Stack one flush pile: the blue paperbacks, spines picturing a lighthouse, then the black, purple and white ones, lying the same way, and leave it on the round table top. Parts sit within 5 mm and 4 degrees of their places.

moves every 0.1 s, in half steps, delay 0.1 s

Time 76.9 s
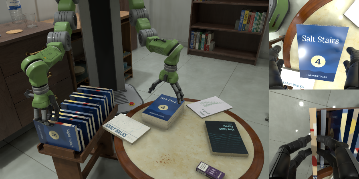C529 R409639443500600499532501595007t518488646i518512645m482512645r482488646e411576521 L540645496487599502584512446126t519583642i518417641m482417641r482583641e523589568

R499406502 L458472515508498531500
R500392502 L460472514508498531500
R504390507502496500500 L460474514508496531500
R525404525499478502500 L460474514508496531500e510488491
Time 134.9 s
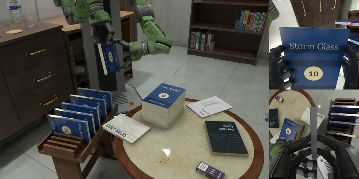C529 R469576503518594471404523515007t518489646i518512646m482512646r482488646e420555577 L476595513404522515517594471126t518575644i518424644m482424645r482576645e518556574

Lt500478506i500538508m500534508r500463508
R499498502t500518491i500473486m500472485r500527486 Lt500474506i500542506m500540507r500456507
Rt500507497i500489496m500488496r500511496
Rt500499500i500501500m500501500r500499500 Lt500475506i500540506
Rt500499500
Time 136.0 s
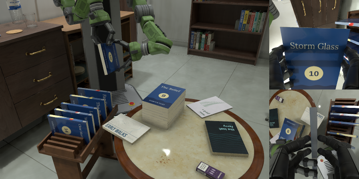C529 R469576503518594471404523515017t518484646i518517645m482517646r482484646e420555577 L476595513404522515517594471126t518575645i518426646m482426646r482575645e518556574

R490456517t500500501m500499501r500500501 L500498502
R480476526500506500500t500501500i500498500m500498500r500502500 L512504499498500499500
R473514530504516499500t500509497i500487495m500486495r500514495 L528510495499502496500
R468546529508530498500t500501499i500498499m500498499r500502499 L545514489497502486500
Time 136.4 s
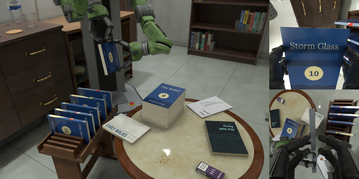C529 R466571508517594471404523518016t518484646i518516646m482516646r482484646e418554580 L478596513404523515518594471126t518575645i518426646m482426646r482575645e519556572

R463566526510542498500t500508497i500489496m500489496r500511496 L556518486492502475500
R464574528512550497500t500496502i500505503m500506503r500494503 L566522483489504466500t500473506i500539506m500537506r500456507
R466570527512552497500 L568524485490504459500
R468568527512552497500i500507503 L570522482489504457500
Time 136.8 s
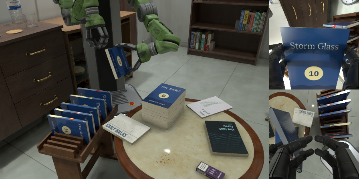C529 R459583512511596473414523545003t518490644i518509644m482508644r482492644e414560586 L490601510409539516532589466126t518575645i518426646m482426646r482575645e523554570

R469566524512552497500 L568522483489504455500
R471562522512552497500 L564522484488504454500
R471562522512554497500m500501500 L562522484486506454500
R469562524512554497500 L562522484486506454500
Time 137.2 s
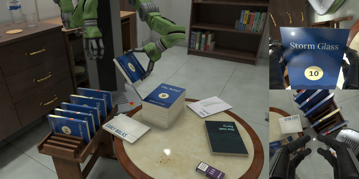C529 R451600518503598479443519580015t518485647i518515647m482515647r482485647e410567592 L507608505430570514560568458126t518575645i518426646m482426646r482575645e524554568

R469560524512552497500 L560522485488504454500
R469562523511552495500 L560522485488504454500
R469564523511552495500 L562522484488506454500
R469566524512552497500 L564526484486506454500
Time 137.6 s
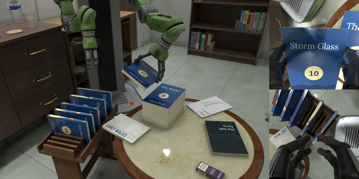C529 R445612523500599486475513596015t518484647i518515647m482515647r482485647e408570595 L520613502455589510576544451126t518575645i518426646m482426646r482575645e523556569

R469568524512552497500 L566530483486504454500
R469574523511550495500 L566534483487504458500
R472578520509546496500 L564536484488504462500
R481574515506534499500 L550538487493504473500
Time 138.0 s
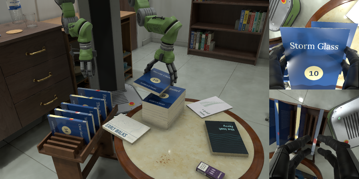C529 R439628528499600496515504599015t518484647i518515647m482515647r482485647e407574600 L536620498486599504583514446126t518575645i518426646m482426646r482575645e521561569

R488562509504520499500 L535538491496502485500
R495536505 L518522497496500493500
R499512502 L504506501
hold
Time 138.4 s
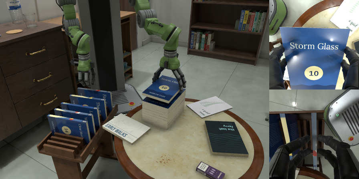C529 R436641530500600500532500595015t518484647i518515647m482516647r482485647e407576601 L545628496500600501583501445126t518575645i518426646m482426646r482575645e522562569

Lt500473506i500539506m500536506
R500500502 L498500500
R502516501 L498510500498500500500
R504534499 L498522500496500499500
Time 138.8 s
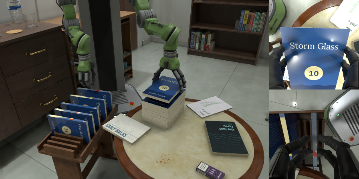C529 R436642530500600500531500595015t518484647i518515647m482516647r482485647e407576602 L544628496500600500583500445126t518575645i518426646m482426645r482575645e521563569

R506538499 L498526500
R506532500 L499522502
R504524501 L500514502
R502514500t500502500i500498500m500498500r500503500 L500508500498500500500t500478505i500531506m500528506r500465507
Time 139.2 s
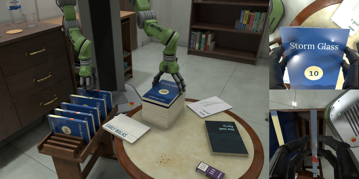C529 R437649530500600500531500595015t518484647i518515647m482516647r482485647e407578600 L544634495500600499583499445126t518575645i518426646m482426645r482575645e521564570

R500508502t500505500i500495500m500495500r500505500 L498504500t500492503i500511504m500511504r500487505
Rm500495500r500505500 L499500502t500501500i500500501m500499500r500501500
Rt500501500i500499500m500499500r500502500 Lt500502500i500499500r500501500
Rt500508496i500487494m500487494r500514494 Lt500502500i500499500m500499500r500501499
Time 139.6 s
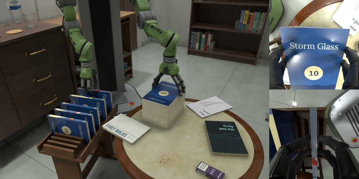C529 R437651530500600500531500595011t518487647i518514647m482514647r482487648e407578600 L544636495500600498583499445126t518577645i518424645m482424645r482577645e521564570

Rt500517491i500474486m500474486r500526486 Lt500502500i500499500m500499500r500501500
Rt500524487i500465479m500465479r500535478 Lt500504498i500497498m500496498r500504498
Ri500467480m500467480 Lt500506495i500493495m500493495r500508495
Lt500504496i500494496m500494496r500505496
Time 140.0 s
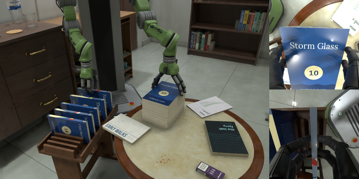C529 R437652530500600500531500595008t518489646i518512646m482512646r482488646e407578600 L544635495500600498583499445126t518581643i518421643m482420643r482581643e521564570

Rr500533480 Lt500502498i500496498m500497498r500503498
hold
hold
L500496502i500501500r500499500
R500490500 L500484502
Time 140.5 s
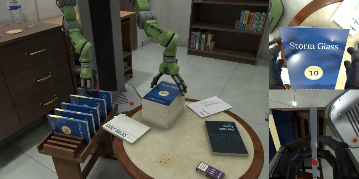C529 R437652530500600500531500595008t518489646i518512646m482512646r482488646e407578600 L544635495500600498583499445126t518583641i518417641m482417641r482584641e521564570

R498482500 L499472502
R499470502 L495462503502500508500
R500456502 L488458503504500517500
R502442500 L477462506506498523500
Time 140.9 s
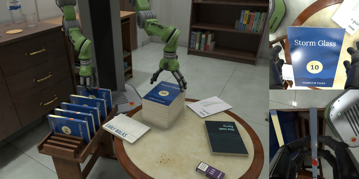C529 R437647530500600500531500595008t518489646i518512646m482512646r482488646e407578601 L543629496496600499583502445126t518583641i518417641m482417641r482583641e521563570

R500432500 L466470511506496525500
R502422501 L460474514507498527500
R510412499 L458478515508498531500
R536410489 L458482515510496530500
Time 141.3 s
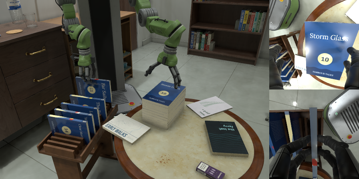C529 R438631530500600499531501595007t518489646i518512646m482512646r482488646e407575601 L535623498477597503582521447126t518583641i518417641m482417641r482583641e523560569

R562414478 L460482512510496530500
R572422475500492502500 L462484512508498531500
R570428476496482501500 L464484511508498531500
R554442478492466502500 L462484514508496531500
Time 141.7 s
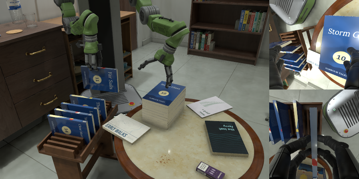C529 R453612524499600498525502597007t518489646i518512646m482512646r482488646e412571588 L525619501453588509575545451126t518583641i518417641m482417641r482583641e526556567

R534458481490452502500 L462482514508496531500
R522468482488444503500 L462484514508498531500
R517472479488444503500 L464484511508498531500e510494491
R515474480488444503500 L464484513508496531500
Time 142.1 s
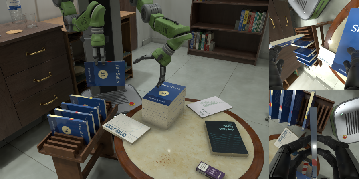C529 R458605520499600490491509599007t518489646i518512646m482512646r482488646e415568585 L517615503437576512565561455126t518583641i518417641m482417641r482583641e528554566

R515474480486444503500 L464484513508496531500
R513476480486444503500 L462484514508498531500
R512476481486444503500 L460484514507498529500
R512476481486446503500 L458484515507496529500
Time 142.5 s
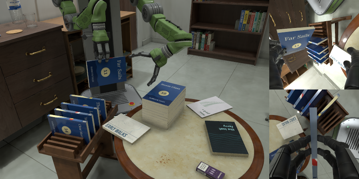C529 R462600515502598481450517585007t518489646i518512646m482512646r482488646e416566583 L509612506421559514550577461126t518583641i518417641m482417641r482583641e529553565

R513474480488446503500 L456484515507496529500
R513474480488444503500 L456484515507498529500
R513474478486444503500 L458484515507498529500
R514472476486446503500 L460484514506496525500
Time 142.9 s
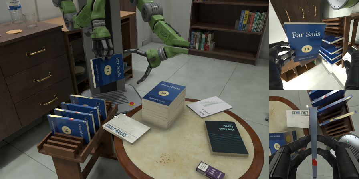C529 R465595510508596475419521555007t518489646i518512646m482512646r482488646e417565583 L499608508409540515533588466126t518583641i518417641m482417641r482583641e529553565

R514470476488448503500 L462486514505498521500
R513472480490454501500 L466486511503498518500
R512478482492464500500 L471488509502498514500
R507486488494480501500 L484492508502500508500
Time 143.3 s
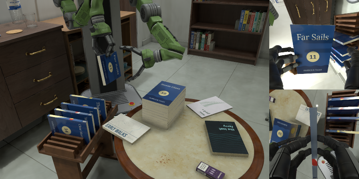C529 R469589504517594471404522517007t518489646i518512646m482512646r482488646e418563580 L490605511404524514519594470126t518583641i518417641m482417641r482583641e526554566

R501492496
L499498502
hold
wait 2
L479506505500500502500
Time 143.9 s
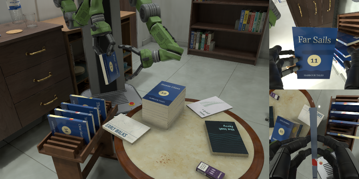C529 R469588503517594471404522514007t518489646i518512646m482512646r482488646e419562579 L490604511404523515518594470126t518583641i518417641m482417641r482583641e526554566

L456512507
L447514510500500502500
L453510508499498502500
L463508508
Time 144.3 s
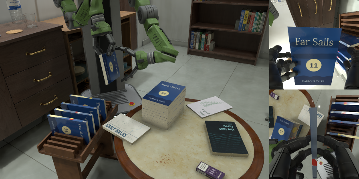C529 R469588503517594471404522514007t518489646i518512646m482512646r482488646e419562579 L481607512403521515516594471126t518583641i518417641m482417641r482583641e521558569

L472506505t500498502i500501501m500502501r500499501
L485502504t500492505i500507504m500507504r500494504
L497500503500500502500t500488505i500511505m500511505r500490505
Lt500489504i500511505m500510505r500489505
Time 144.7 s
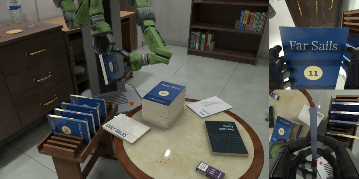C529 R469588503517594471404522514007t518489646i518512646m482512646r482488646e419562579 L476608513403521514516594471126t518581643i518419642m482419642r482582642e519559570

Lt500494501i500505501m500498499r500490502
Lt500501500i500504502m500504502r500496502
Lt500491503i500521506m500522506r500482506
Lt500480505i500539508m500540508r500466507
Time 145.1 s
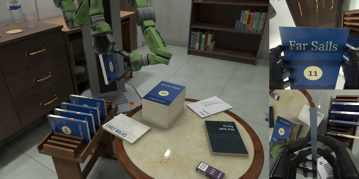C529 R469588503517594471404522514007t518489646i518512646m482512646r482488646e419562579 L476608513403520515515594471126t518575645i518423644m482422644r482575645e519559570

R500498502t500517491i500475487m500475487r500526486 Lt500475506i500542507m500541507r500460507
Rt500506498i500491497m500491497r500510497 Li500540506
Rt500499500i500501500m500501500r500499500 Li500539506
Rt500499500i500501500r500499500 Lt500475505
Rt500498499i500501499m500501499r500498499
Rt500498499i500501499m500501499r500498499 L498498500
Rt500497500i500502500m500502500r500497500
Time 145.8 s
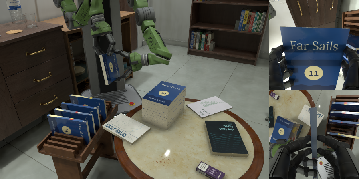C529 R469588503517594471404522514014t518485646i518516646m482516646r482486646e419562579 L476608513403520515515594471126t519575645i518426645m482426645r482575645e519559570

Rt500498500i500502500m500502500
R499494504
R494474510
R487458514t500501501i500499500m500499500r500501500e497478503 L502498501
R474474505502508500500t500504499i500493498m500492498r500508497e493482506 L516496498500500498500e507498494
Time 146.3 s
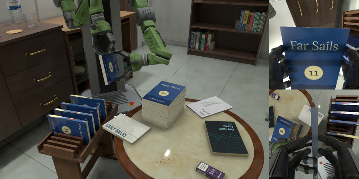C529 R468585504517594470404522514017t518484646i518517646m482517646r482484647e418560580 L476608513403520515515594471126t519575645i518426645m482426645r482575645e519559569

R458506490506518499500t500500501i500499501m500499501r500501500 L533496493499500494500e514494490
R449538478508532498500t500506498i500491497m500491497r500509497 L548498488496502485500
R447554470510544498500t500499501i500502501m500503501r500497501 L561494482492504475500
R447558470512550497500 L572492482489504466500
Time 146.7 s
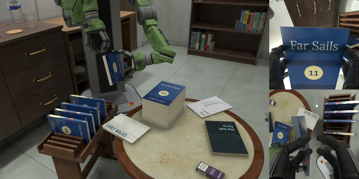C529 R461586502515595472407523528011t518486646i518513646m482513646r482488645e417561580 L483608511405526515520593470126t519575645i518426645m482426645r482575645e522557568

R447554470510552498500 L578492482490504459500
R449552472510552498500m500502501r500497501 L578492482489504455500
R450552474509552496500 L574494483488506454500
R452550473509554496500 L572494482488506454500
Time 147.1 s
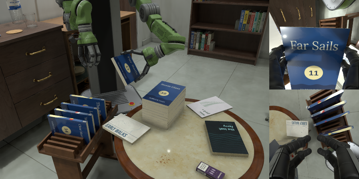C529 R448601495506597477429520567014t518485647i518515646m482515647r482485646e417565576 L502608506419557514548579461126t519575645i518426645m482426645r482575645e526553567

R454548475512554497500 L570494482488504454500
R454546473512552497500 L568494483488504454500
R452548473510552498500 L568494485488506454500t500474505i500538506m500538506
R452550473510552498500 L570496482488506454500
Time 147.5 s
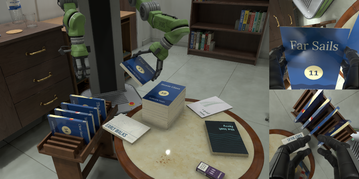C529 R437612488501599484462515591014t518485647i518515646m482515647r482485646e417567570 L518608502444582511570554454126t519575645i518426645m482426645r482575645e526552567

R452550473512552497500 L570500482488506454500
R449552472512552497500 L570510482488506454500
R449556472510552498500 L568524483489504455500
R452562473507550496500 L557544488489504457500
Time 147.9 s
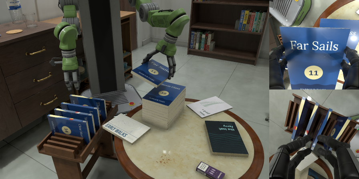C529 R428622483499600493496507600014t518485647i518515646m482515647r482485646e416568563 L533609498471596506581528448126t519574645i518426645m482426645r482574645e525554567

R459568476507546496500 L545556491490506461500
R471566483506532499500 L528558495491504473500
R483556492502518500500 L512552497494502485500
R494532500 L502532501
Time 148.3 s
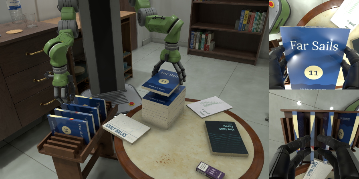C529 R419637477500600500529500596014t518485647i518515646m482515647r482485646e414569555 L544621495497600501584503445126t519574645i518426645m482426645r482574645e522560569

hold
R500498502
Lt500473506m500537506
R500502502 L499502502
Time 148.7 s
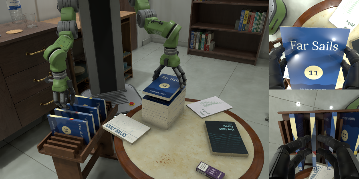C529 R418641477500600500532500595014t518485647i518515646m482515647r482485646e414570554 L545625495500600500583500445126t519574645i518426645m482426645r482574645e521562569

R504518499 L498512500499500502500
R508534498 L498522500497500503500
R508538498 L498524500
R504530499 L498520500496500501500
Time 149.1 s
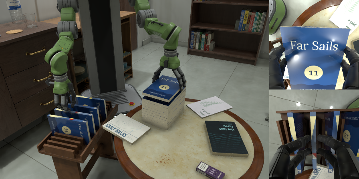C529 R419646477500600500532500595014t518485647i518515646m482515647r482485646e414570553 L544628495499600499583500445126t519574645i518426645m482426645r482574646e522562569

R504522499 L499514502
R502514500t500503500i500498500m500497500r500502500 L500508502t500480505i500528506m500528506r500471506
R500506502t500505500i500496500m500495500r500505500 Lt500493502i500509503m500509503r500490503
Rt500505500m500495500 Lt500501500i500499500m500499500r500501500
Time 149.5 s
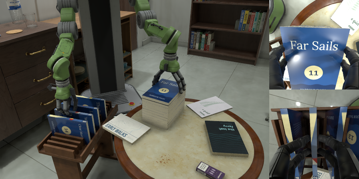C529 R420651476500600500532500595014t518485647i518515646m482515647r482485646e415571551 L544632495499600498583500445126t519574645i518426645m482426645r482574646e522563570

Rt501500500i500501500m500499500r500502500 L499498502m500499500r500501500
Rt500510496i500487495m500486494r500512495 Lt500502500i500499500m500499500r500502500
Rt500519491i500474487m500473486r500525487 Lt500502500i500499500m500499500r500502500
Rt500525486i500465479m500464478r500533479 Lt500505498i500496498m500496498r500504498
Ri500467480r500532480 Lt500507496i500493496m500493496r500507496
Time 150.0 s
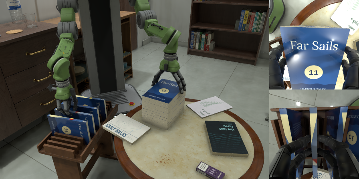C529 R420652476500600500532500595009t518488647i518513646m482513647r482488646e414571551 L544632495499600498583500445126t519578645i518423644m482423645r482578645e522563570

Rm500466479 Lt500505497i500494497m500495497r500505497
Rr500531481 Lt500502498i500497498r500503498
hold
hold
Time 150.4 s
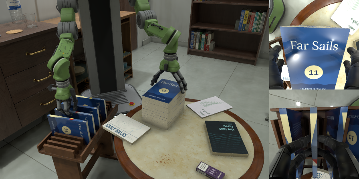C529 R420652476500600500532500595007t518489646i518512646m482512646r482489646e415571551 L544632495499600498583500445126t519583641i518417641m482417641r482583642e522563570

L500496502
R500490502 L500484502
R500480502 L499470502500500502500r500499500
R500466500 L495460503502500510500
R500454500 L489458507504498517500
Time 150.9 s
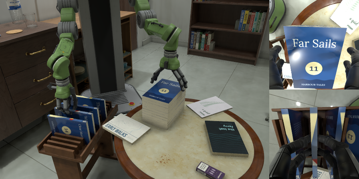C529 R420649476500600500532500595007t518489646i518512646m482512646r482489646e415571552 L544628495497600498583501445126t519584641i518417641m482417641r482583642e522563570

R500440500 L480460509505498521500
R500430502 L468466512506498525500
R504418501 L463472516507498529500
R514410497 L461474516508498531500
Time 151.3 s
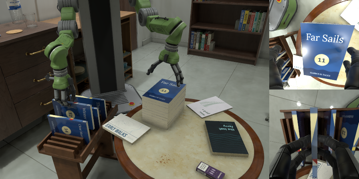C529 R420633476500600499532501595007t518489646i518512646m482512646r482489646e414569554 L537619498478597502582520447126t519583641i518417641m482417641r482582641e524559569

R540408488 L460478514510498530500
R565412479502498500500 L462478514510496530500
R577418478500490500500 L465478515508496531500
R577422484496480501500 L465480515508498531500
